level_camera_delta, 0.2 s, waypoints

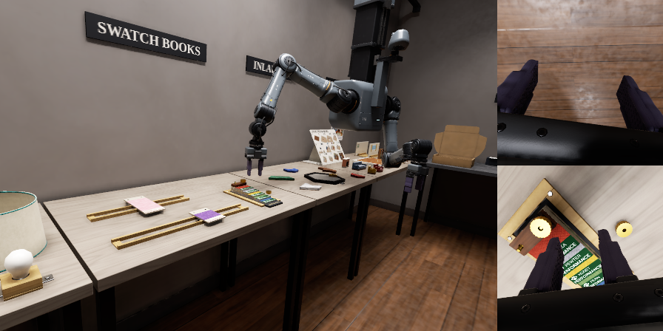R 45 287 1240, 0 100 0, 97 0 23, 42. L 828 323 1263, 0 100 0, 83 0 55, 94. Base. Camera 382, 1 20 98, 100 -6 0

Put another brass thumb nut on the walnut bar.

R524503498500452500500 L500500500
